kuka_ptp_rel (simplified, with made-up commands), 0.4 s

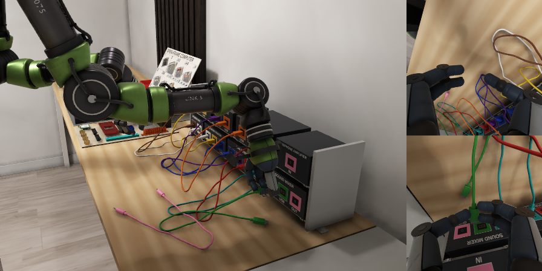R joints 7 15 75 -34 -84 -87, 571 -326 856, 12 10 -99, 10 99 11, 10, tips 0 -14 127, 12 13 130, -12 13 130. L joints -31 -16 115 -34 -77 -118, 383 110 896, 2 -2 -100, 87 49 0, 32, tips 0 25 130, 12 -24 131, -12 -24 131. Torso joints 736. Base. Camera 113 -978 1305, 39 85 -36, 91 -42 0

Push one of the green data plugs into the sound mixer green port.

R: PTP_REL {A1 0.00, A2 3.19, A3 -7.65, A4 1.15, A5 6.10, A6 -1.21}
R: GRIP(0.0)
R: SET_thumb({thumb_x 0.0, thumb_y -3.6, thumb_z 2.5})
R: SET_index({index_x 0.0, index_y 1.1, index_z 1.0})
R: SET_middle({middle_x 0.0, middle_y 2.0, middle_z 1.9})
L: PTP_REL {A1 -0.05, A2 -0.08, A3 0.09, A4 -0.03, A5 -0.01, A6 0.06}
L: GRIP(32.1)
